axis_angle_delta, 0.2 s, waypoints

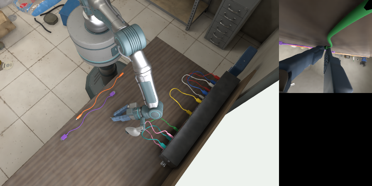R 409 -427 19, -74 -50 -46, 49 -86 14, 6. Base. Camera 658 -609 1067, -18 34 -92, 87 50 1

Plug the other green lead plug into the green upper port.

position: 0.0 0.0 -0.2; gripper: 0.4
base: 0.0 0.0 0.0
